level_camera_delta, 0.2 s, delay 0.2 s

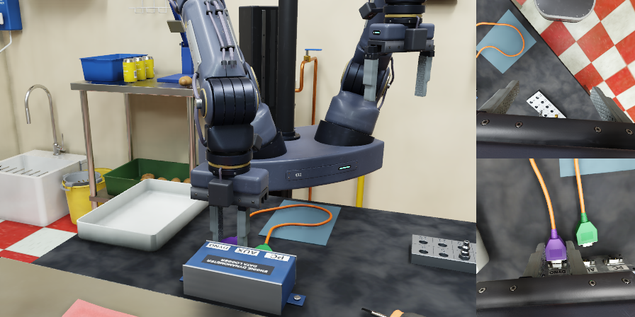R -14 338 658, 0 100 0, 94 0 -35, 30. L 290 131 846, 0 100 0, 91 0 41, 110. Camera 370, 0 29 96, 100 0 0

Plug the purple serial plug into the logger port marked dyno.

R497500490499500501470 L500500500500500500500
